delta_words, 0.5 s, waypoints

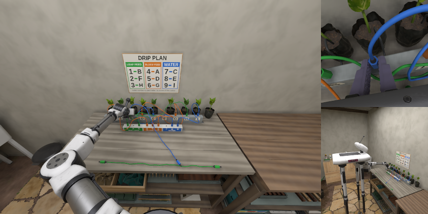R -243 535 690, 2 69 72, 100 -1 -2, 15. Base. Head 0 34. Camera 1432, 0 56 83, 100 0 0

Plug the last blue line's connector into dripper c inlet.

R down 14 tipnear 1 close 15 B500500500 E501500
